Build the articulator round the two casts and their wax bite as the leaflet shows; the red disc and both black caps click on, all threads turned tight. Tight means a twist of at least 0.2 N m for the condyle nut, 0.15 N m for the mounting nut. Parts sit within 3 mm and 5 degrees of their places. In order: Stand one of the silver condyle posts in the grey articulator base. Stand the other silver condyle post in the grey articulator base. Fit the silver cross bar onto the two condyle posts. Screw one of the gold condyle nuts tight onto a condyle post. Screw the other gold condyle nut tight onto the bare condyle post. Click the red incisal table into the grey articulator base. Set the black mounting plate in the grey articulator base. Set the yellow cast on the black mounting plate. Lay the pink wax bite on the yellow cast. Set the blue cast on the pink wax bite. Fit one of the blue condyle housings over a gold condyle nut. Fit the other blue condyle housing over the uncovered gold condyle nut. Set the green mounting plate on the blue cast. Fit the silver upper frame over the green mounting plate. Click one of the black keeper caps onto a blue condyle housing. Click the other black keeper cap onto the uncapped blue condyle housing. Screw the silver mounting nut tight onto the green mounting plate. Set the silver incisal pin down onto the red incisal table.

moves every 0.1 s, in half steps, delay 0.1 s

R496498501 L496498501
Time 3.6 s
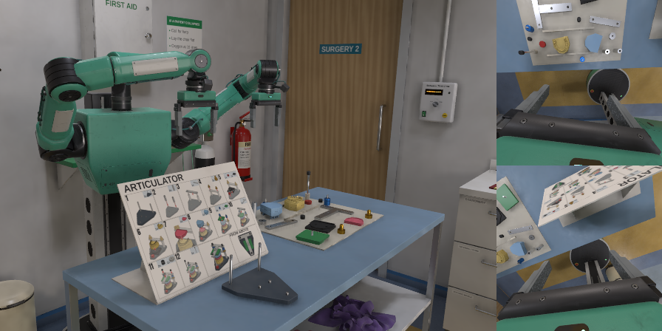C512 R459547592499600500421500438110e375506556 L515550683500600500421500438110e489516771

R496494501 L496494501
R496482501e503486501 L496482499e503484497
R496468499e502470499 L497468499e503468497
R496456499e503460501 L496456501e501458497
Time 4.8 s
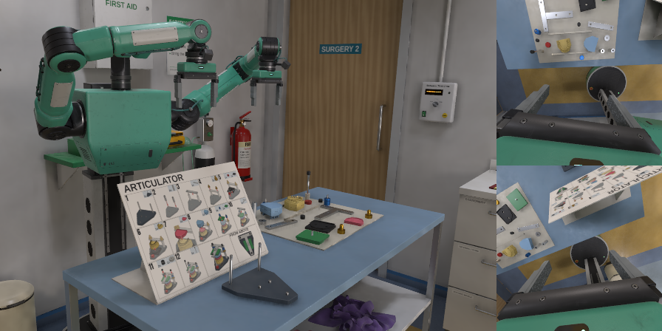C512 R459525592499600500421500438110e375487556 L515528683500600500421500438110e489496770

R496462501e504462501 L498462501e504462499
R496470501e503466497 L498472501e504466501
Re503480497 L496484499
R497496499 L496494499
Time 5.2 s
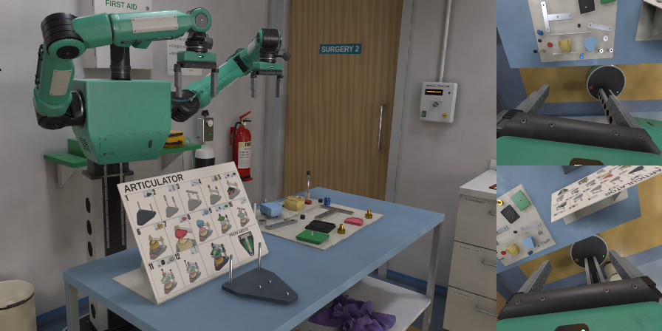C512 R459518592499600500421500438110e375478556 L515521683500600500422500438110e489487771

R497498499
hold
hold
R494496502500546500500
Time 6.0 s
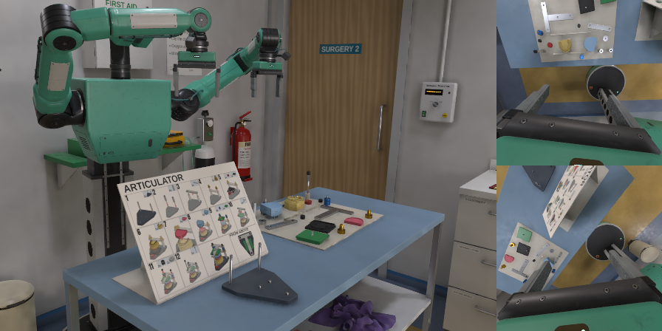C512 R459518592500600500400500499110e373473559 L515521683500600500421500438110e489487771

R496498499500608500500
R496498501500608500500
R496498501500598500500e493468532
R496496501499560498500
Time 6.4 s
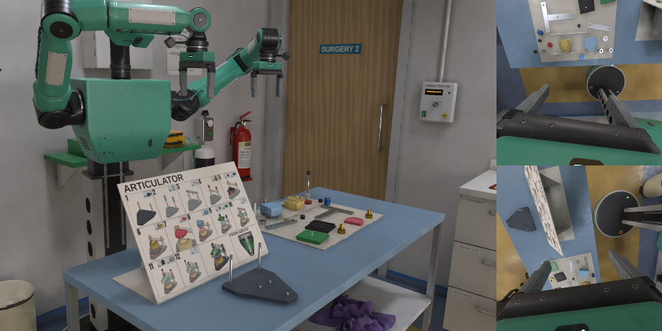C512 R459518592499600500431499572110e370465565 L515521683500600500421500438110e489487771

R496496501499520498500
hold
R497500499500500500500
hold
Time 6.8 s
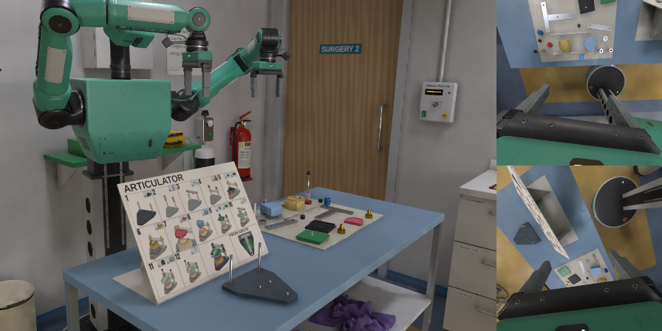C512 R459518592500600500445500583110e369462568 L515521683500600500421500438110e489487771

R496498501
B500497502
B499492506
B498485511
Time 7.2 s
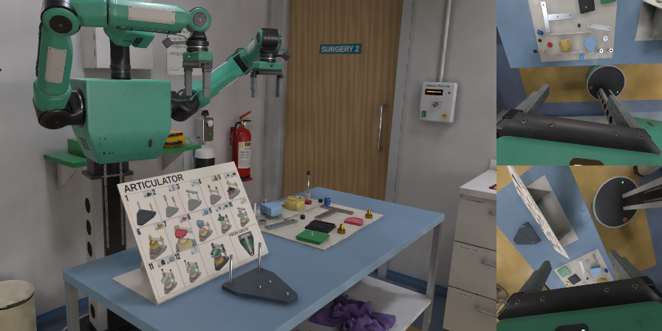C512 R459518592499600500444500583110e369462567 L515522683500600500422500438110e489487771

B498479515
B498473519
B497468523
B496463527
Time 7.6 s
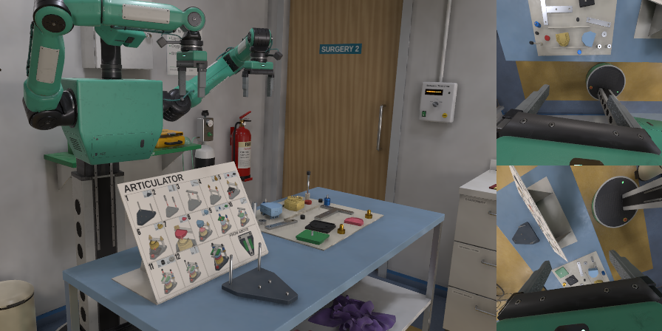C512 R455518591499600500440500580110e366462562 L505521685500600500425500434110e477486771

B496458530
B496453534
B496448537
B496443540
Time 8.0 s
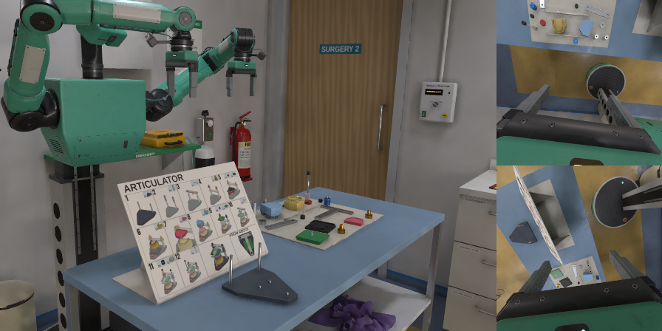C512 R447518589499600500433500574110e362462553 L488522688500600500432500427110e453487770

B495440543
B495437546
B495435547
B495432548
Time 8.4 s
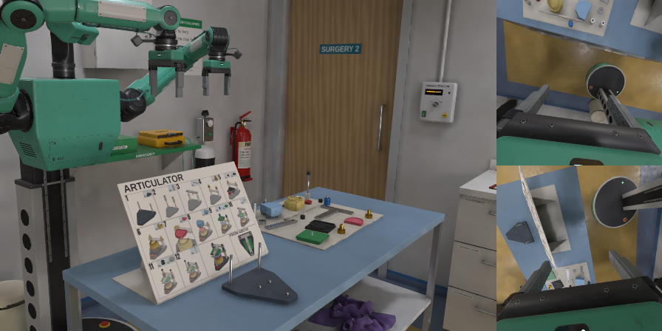C512 R436518584499600500423500564110e357462538 L464521688500600500442500418110e419487765

B495430550
B496429551
R496498496 B495428551
B495428552
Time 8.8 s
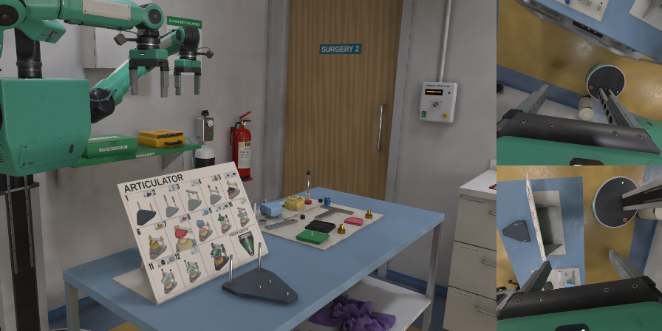C512 R426518579499600500415500553110e354462519 L440521685500600500454500411110e380487754

B495428552
B495429551
B495431550
B496432549
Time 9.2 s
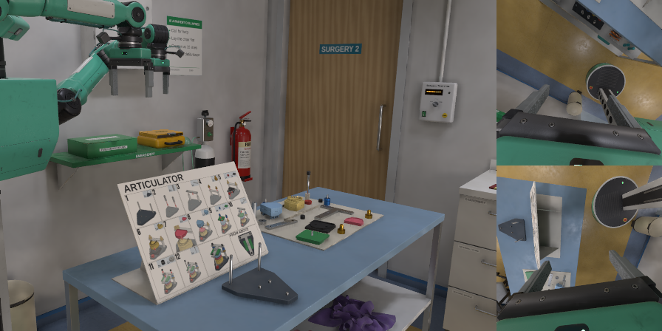C512 R416518570500600500408500539110e354462500 L412521677500600500469500405110e342487736

B496434547
B495437545
B495440543
B496444540
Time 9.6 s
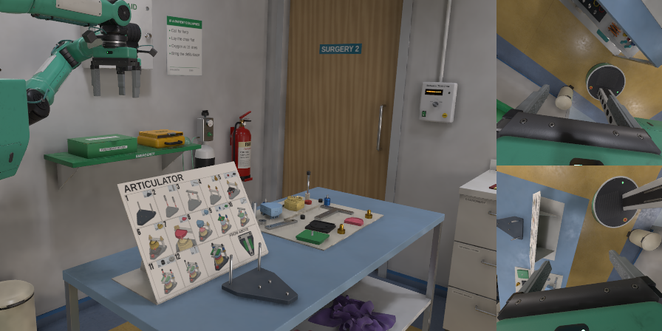C512 R407518559499600500403500524110e356462483 L386521664500600500484500401110e311487714

B496449537
B496453534
B496458530
B497463527
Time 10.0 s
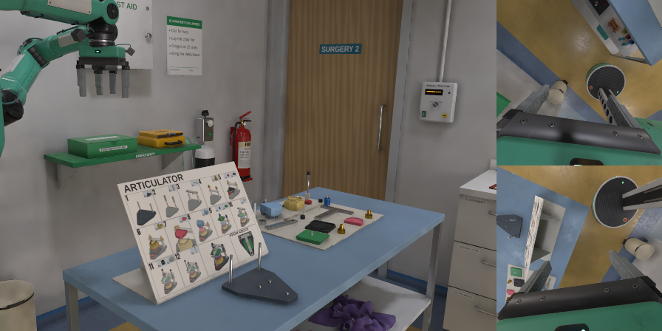C512 R401518552500600500401500513110e360462470 L369521654500600500496500400110e288487694

B497468523
B497473519
B498479515
B499485511
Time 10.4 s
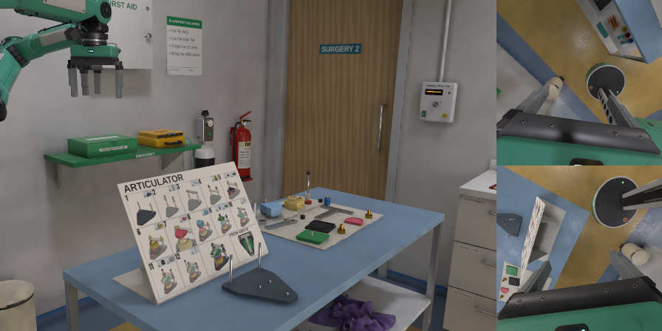C512 R399518547500600500400500506110e363462461 L359521646500600500502500400110e275487680

B499492506
hold
hold
hold
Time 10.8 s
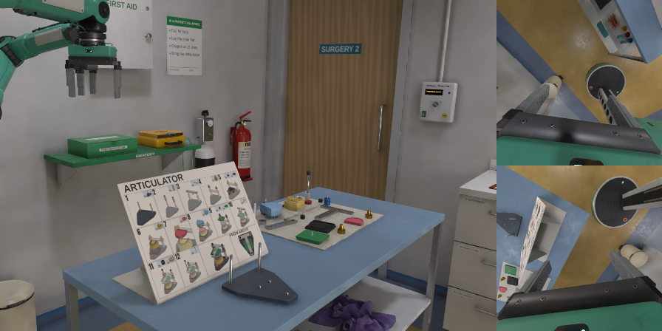C512 R398518546500600500400500504110e364462459 L357521644500600500504500400110e271487675

hold
hold
B500499501
B501495504
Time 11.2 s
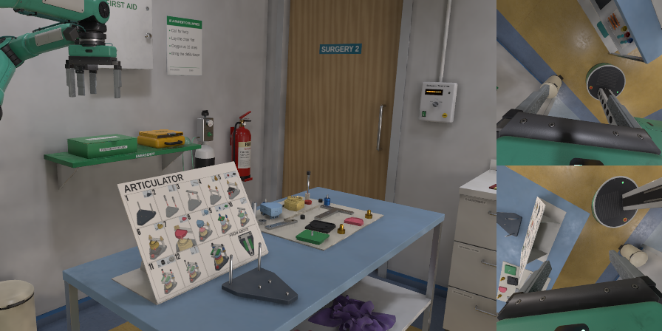C512 R398518546500600500400500504110e364462459 L357521644500600500504500400110e271487675

B502489509
B503483516
B505476522
B507469528
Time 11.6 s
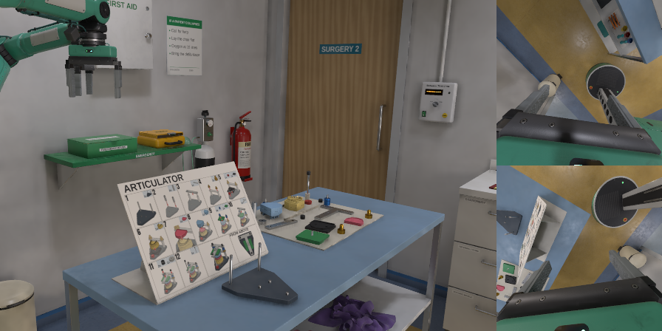C512 R398518545500600499400500501110e367462457 L354522642500600500508500400110e268487671

B508463533
B509457538
B510452543
B511448548
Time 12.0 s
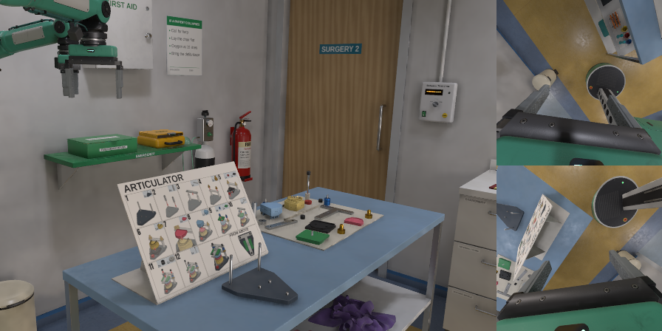C512 R400518541500600499401500490110e378462450 L346521633500600500518500402110e258486653

B512443552
B514439554
B515436557
B515435560
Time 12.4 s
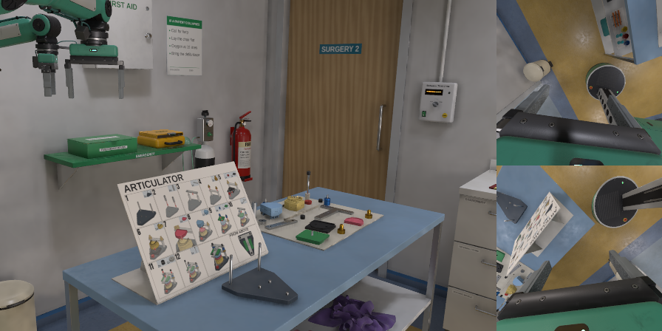C512 R403518535500600499403500474110e395462443 L334521617500600500534500406110e245487625

B516433561
B516431562
B516430563
B516431563
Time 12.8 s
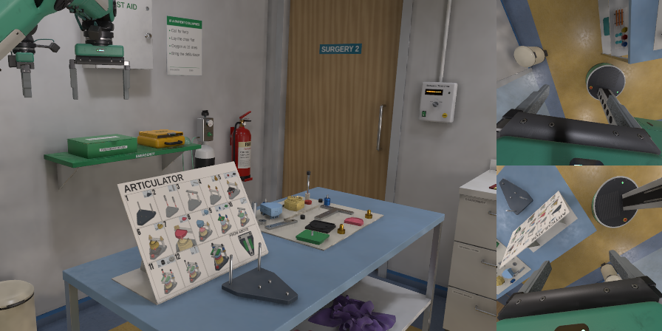C512 R408518531500600499409500458110e417462438 L326521600500600500549500413110e236487588

B516432562
B516433561
B515436558
B514439556
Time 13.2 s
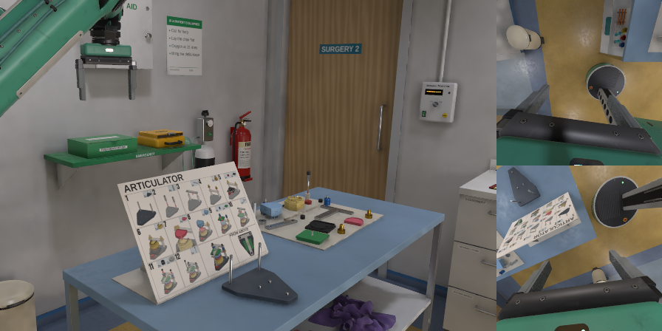C512 R414518526500600499420500440110e441462437 L320521576500600500566500425110e234487550

B513442552
B512445549
B511450545
B510455541
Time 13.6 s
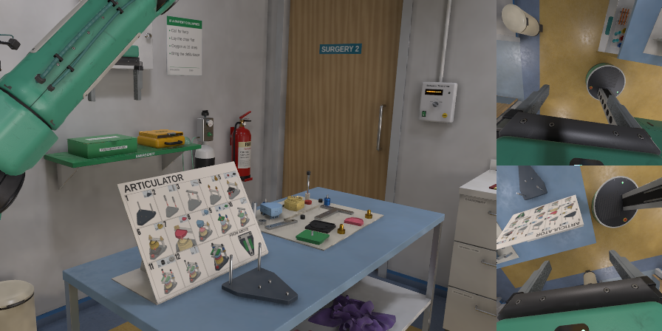C512 R419518523500600499429500429110e460462440 L318521560500600500576500435110e238487518

B508461535
B507467530
B506473524
B504480518
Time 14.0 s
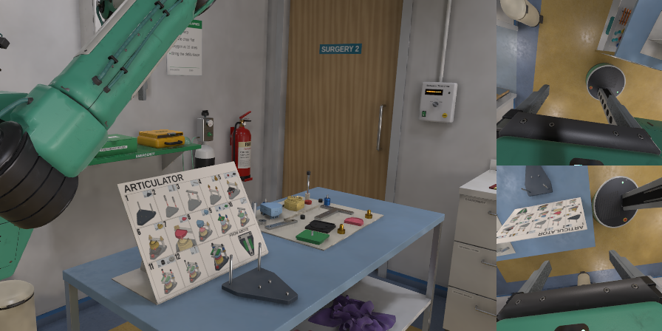C512 R423518522500600499438500422110e473462444 L319521547500600500583500444110e243487496

B502487513
B501493507
hold
hold
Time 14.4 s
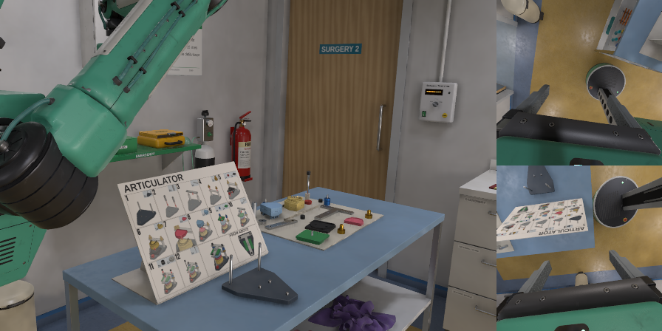C512 R424518522500600499441500419110e478462446 L319521542500600500585500448110e246487488

hold
hold
hold
hold
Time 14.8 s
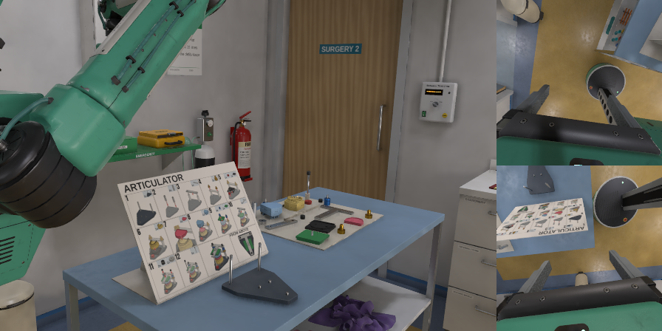C512 R424518522500600499441500419110e478462446 L319521543500600500585500448110e246487488

hold
hold
hold
B498496504
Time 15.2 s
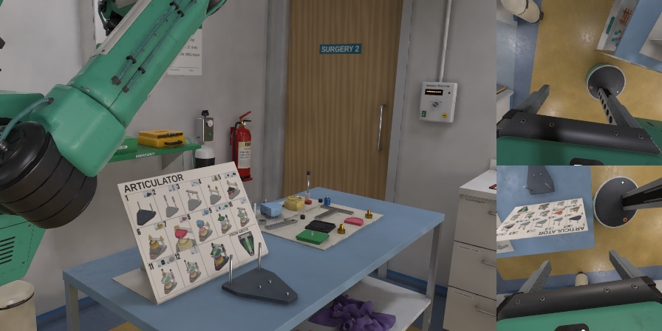C512 R424518522500600499441500419110e478462446 L319521543500600500585500448110e246487488

B496491510
B493485516
B490478523
B487472529
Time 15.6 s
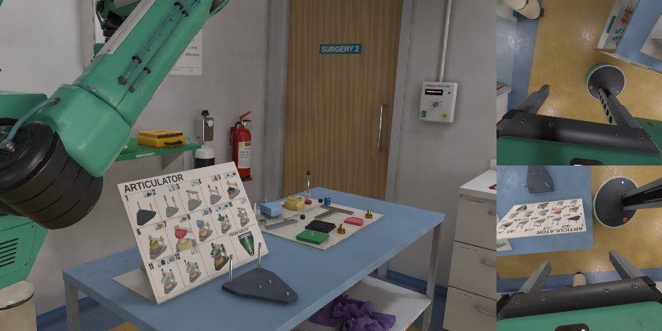C512 R423518520500600499444500417110e479462445 L317522537500600500587500451110e246487481

B485467535
B483462541
B481456546
B479452550
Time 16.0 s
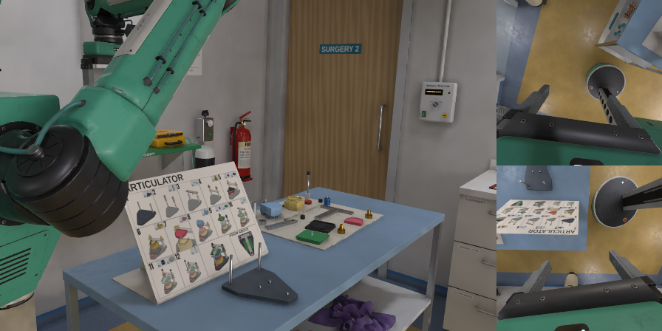C512 R419518510500600499454500411110e484462443 L313521515500600500592500461110e248487454

B478448555
B477444559
B475441562
B474438565
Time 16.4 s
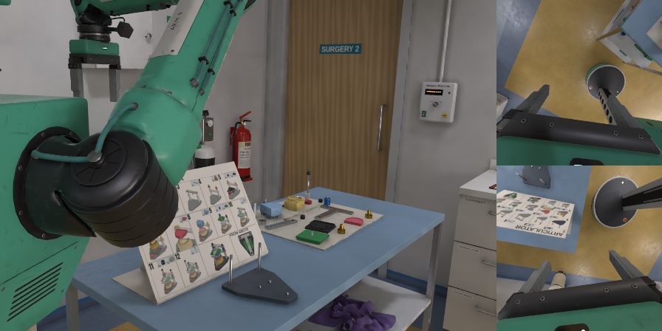C512 R417518496500600500470500405110e491462441 L311521482500600500597500478110e257487413

B474437567
B473435569
B473434569
B473433569
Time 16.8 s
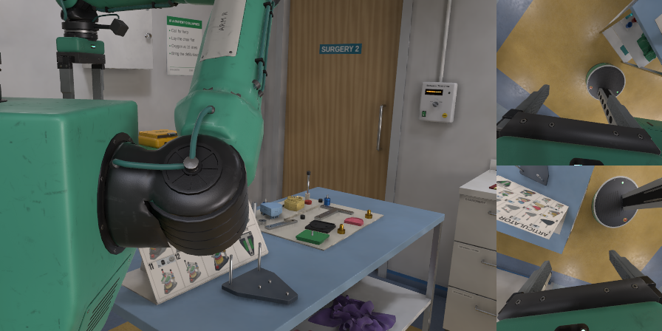C512 R416518479501600500490500400110e500462441 L315521444500600500600500498110e277487366

B473434569
B473436568
B474437566
B475439564
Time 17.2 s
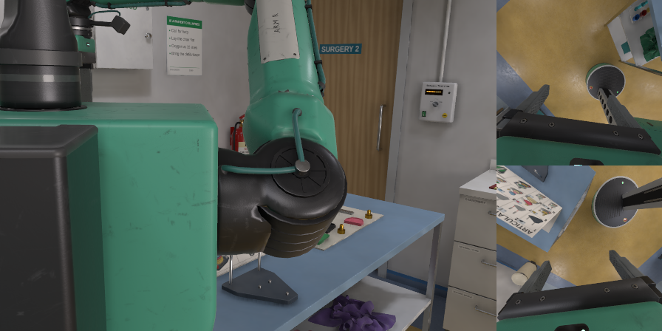C512 R420518462500600500511500401110e510462443 L329521406500600500598500520110e307487322

B476443561
B477446557
B478450553
B480454549
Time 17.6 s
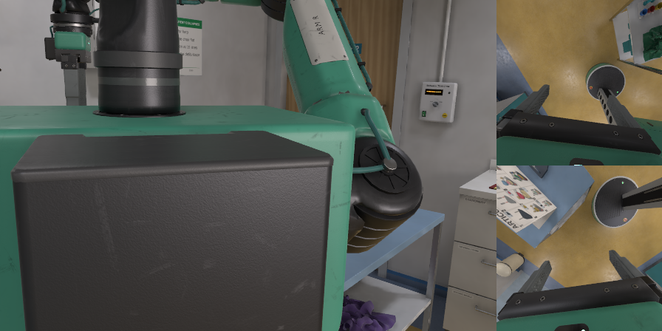C512 R425518450501600500527500404110e518462446 L344521380500600500594500535110e342487289

B482458544
B484463538
B486470532
B489475527
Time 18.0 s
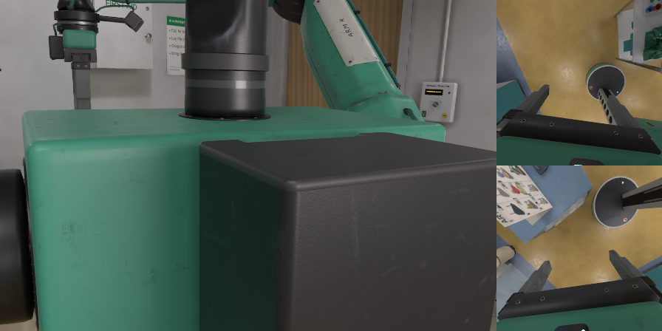C512 R431518440500600500541500409110e523462449 L362521358500600500587500549110e370487269

B491481521
B494487514
B497493507
hold
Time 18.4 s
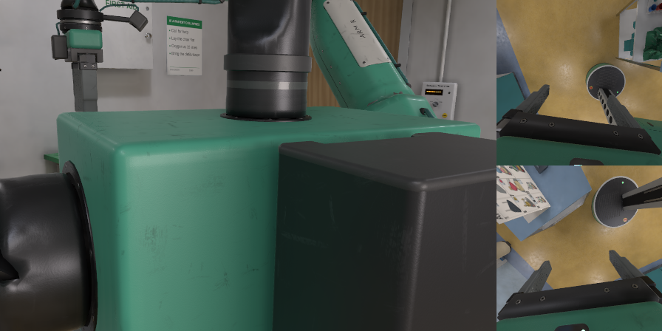C512 R434518436501600500546500411110e525462450 L369521351500600500584500553110e385487261

hold
hold
hold
hold
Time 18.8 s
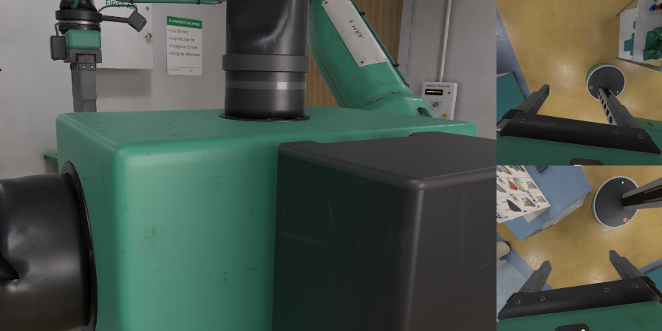C512 R433518436501600500547500412110e525462451 L369522351500600500584500554110e386487261

hold
hold
hold
hold
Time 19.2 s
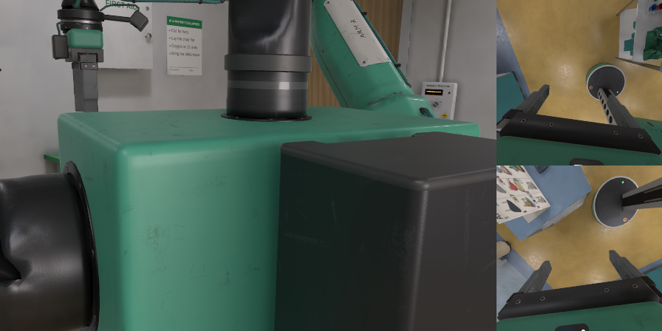C512 R434518436500600500547500412110e526462451 L369521351500600500584500554110e386487261

B500497502
B499493504
B497488507
B496483510
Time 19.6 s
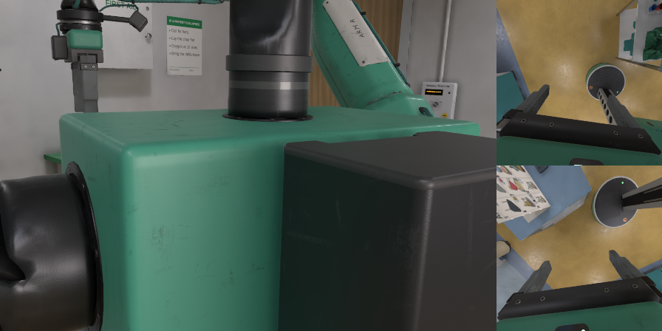C512 R434518436501600500547500412110e526462452 L370522350500600500584500554110e388487261

B496477513
B496472516
B495468519
B493464521
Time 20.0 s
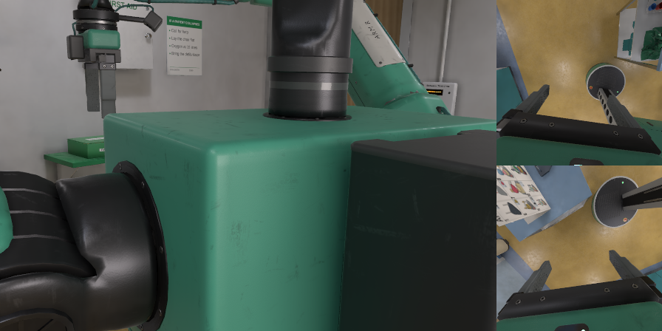C512 R441518437501600500551500414110e532462456 L381521348500600500581500558110e400487260

B493459523
B493455526
B492452529
B491447531
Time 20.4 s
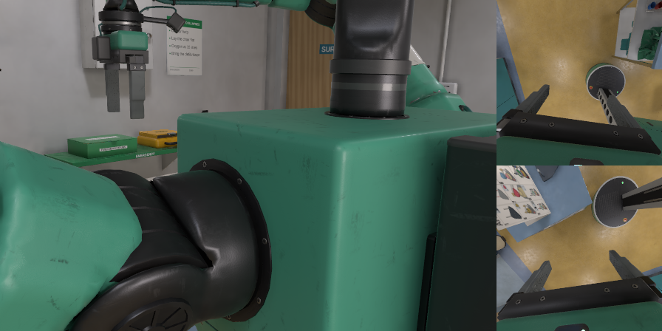C512 R451518438501600500558500418110e539462464 L398521345500600500577500564110e422487259

B491443533
B490441534
B490438536
B490436537
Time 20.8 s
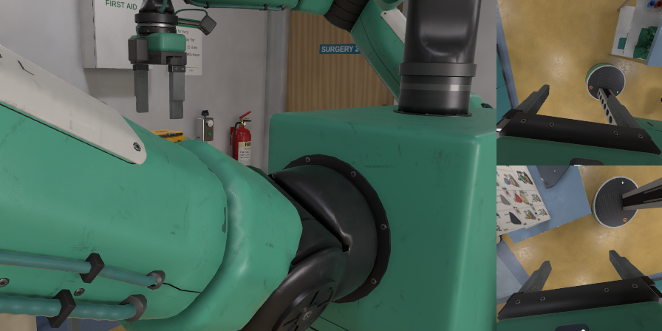C512 R465518442501600500566500425110e550462476 L421521344500600500570500572110e454487260

B490434539
B489431540
R504498501 B489429541
B489429541
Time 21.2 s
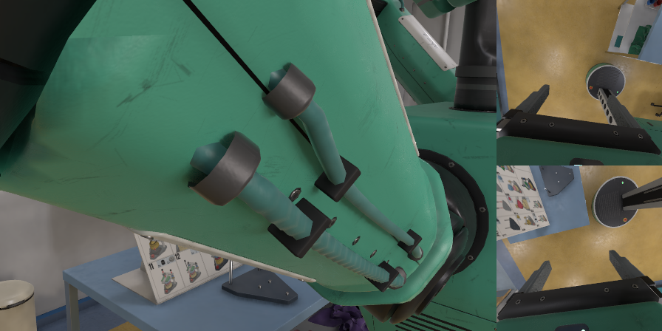C512 R480518448501600500574500433110e560462491 L449522345500600500561500580110e491487266

B489428541
B489428542
B489427543
B489428542
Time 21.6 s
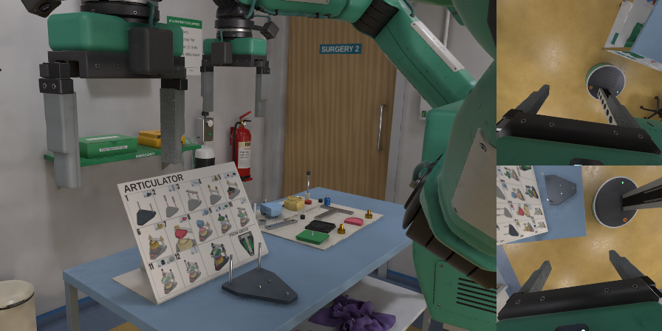C512 R496518456501600500582500443110e569462510 L478521351500600500550500587110e530487277

B489428541
B489430541
B490432540
B490433539
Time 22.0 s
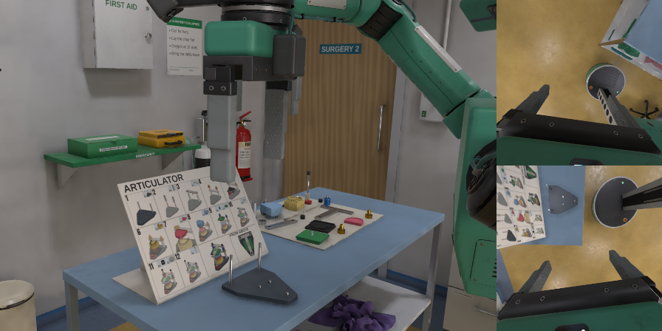C512 R509518465500600500588500453110e576462529 L503521358500600500540500592110e567487293

B490435538
B490438536
B490440534
B491443533
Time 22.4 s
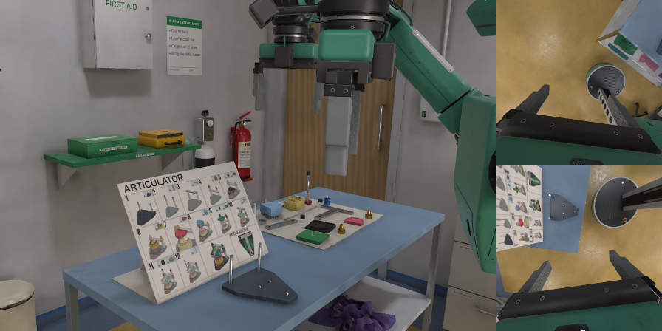C512 R522518477501600500594500465110e580462547 L530521370500600500527500596110e598487312

B492446531
B492451529
B492454527
B493458524
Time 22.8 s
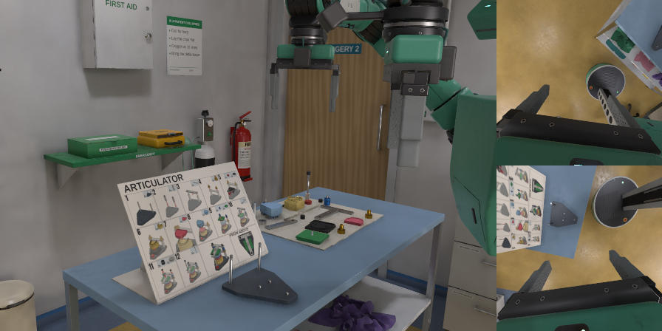C512 R530518487500600500596500474110e582462562 L548521382500600500518500598110e622487330

B494463521
B494467519
B495472517
B496477514
